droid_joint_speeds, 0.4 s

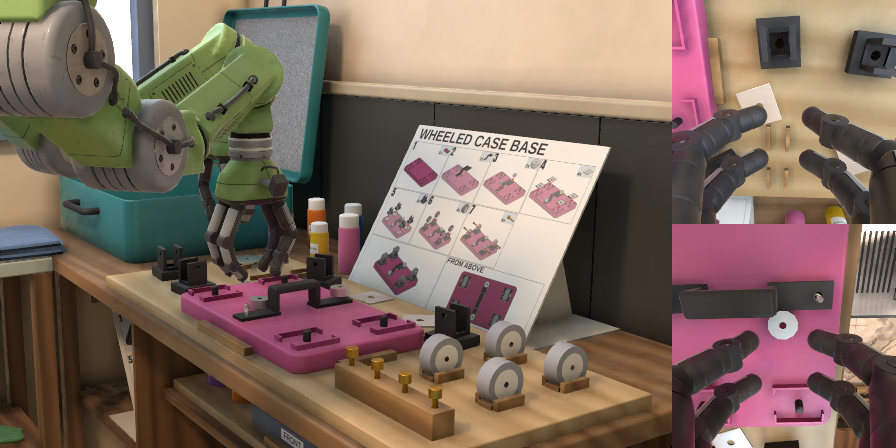R joints -38 -6 53 60 129 136 -13, 419 70 102, 0 0 -100, -100 -1 0, 34, tips 18 -25 147, 18 25 147, -18 26 147, -18 -26 146. L joints 13 2 35 82 105 165 2, 490 291 135, 0 0 -100, -1 100 0, 24, tips 19 20 146, 18 -20 147, -18 -20 147, -18 20 147. Torso joints 770. Base. Camera -167 -1060 404, 53 83 -19, 84 -54 0

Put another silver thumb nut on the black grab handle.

[0.00, 0.07, -0.26, 0.03, 0.19, -0.28, 0.20, 0.73, 0.000, 0.000, 0.000, 0.000, 0.000, 0.000, 0.000, 0.000, 0.000, 0.000, 0.000, 0.000, 0.00, 0.00, 0.00, 0.00, 0.00, 0.00, 0.00, 0.81, 0.000, 0.000, 0.000, 0.000, 0.000, 0.000, 0.000, 0.000, 0.000, 0.000, 0.000, 0.000, 0.000, 0.000, 0.000, 0.000]
